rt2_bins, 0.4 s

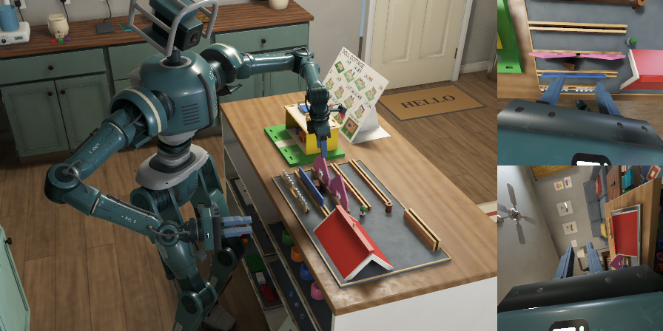R 488 -286 275, 74 68 -1, -1 0 -100, 24. L 422 277 203, 8 7 -99, 64 -77 0, 58. Base. Camera 1164 -1244 1213, -48 69 -54, 83 56 -2

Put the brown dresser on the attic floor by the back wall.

0 128 128 128 128 128 128 200 128 128 128 128 128 128 121 107 146 128
